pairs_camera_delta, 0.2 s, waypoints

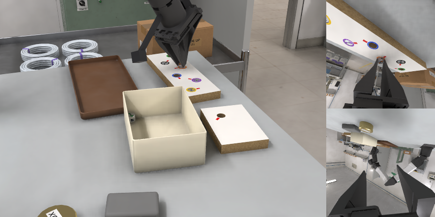R -235 84 342, 34 -22 91, -89 22 39, 75. L 38 -107 864, 44 58 69, -70 -26 66, 14. Camera 363, -1 -87 -49

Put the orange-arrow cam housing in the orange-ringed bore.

R: position x=+0 y=+0 z=+0 | L: position x=-1 y=+0 z=+0 rotation rx=+0.2 ry=+0.3 rz=-0.3 grip=-10
